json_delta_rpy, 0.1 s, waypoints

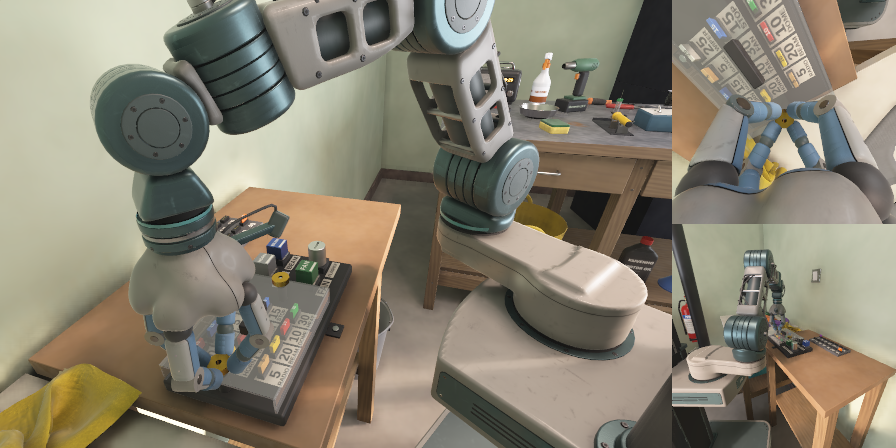R 299 400 69, 0 0 -100, -68 73 0, 18, tips 0 -18 156, 18 0 157, 0 19 157, -18 0 156. Base. Camera 19 482 387, 63 -60 -50, -69 -72 -2

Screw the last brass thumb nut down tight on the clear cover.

{"arm": {"position": {"x": 0.0, "y": 0.5, "z": 0.5}, "rotation": {"roll": 0.1, "pitch": 0.0, "yaw": -17.9}, "grip": 0.02, "thumb": {"thumb_x": 0.0, "thumb_y": 23.3, "thumb_z": -14.9}, "index": {"index_x": -38.3, "index_y": 0.0, "index_z": -27.6}, "middle": {"middle_x": 0.0, "middle_y": -38.5, "middle_z": -27.5}, "ring": {"ring_x": 35.7, "ring_y": 0.0, "ring_z": -26.1}}, "base": {"forward": 0.6, "left": 0.0, "turn_left": 0.1}}
